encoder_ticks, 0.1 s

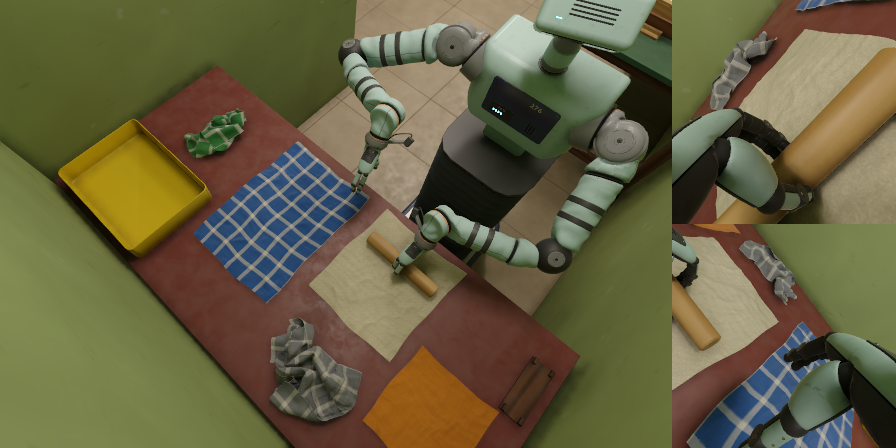R joints 36 64 -33 134 72 -98 87, 426 -218 172, 0 0 -100, 99 14 0, 81, tips 13 -10 103, 18 89 104, 3 90 105. L joints 57 25 -67 92 47 -92 104, 503 13 32, 0 0 -100, -100 4 0, 37, tips 13 -15 105, 18 -65 106, 3 -65 105. Torso joints 265. Base. Camera 927 111 1178, -30 -27 -91, -68 73 1
2454,2778,1675,3575,2871,928,3035,81,13,-10,103,18,89,104,3,90,105,2692,2328,1283,3093,2586,998,3229,37,13,-15,105,18,-65,106,3,-65,105,265,0,0,2048

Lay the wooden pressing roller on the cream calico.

2454,2778,1675,3576,2871,928,3035,81,13,-10,103,18,89,104,3,90,105,2692,2328,1283,3091,2584,1000,3228,22,14,-31,101,18,-55,104,3,-59,103,266,0,0,2048
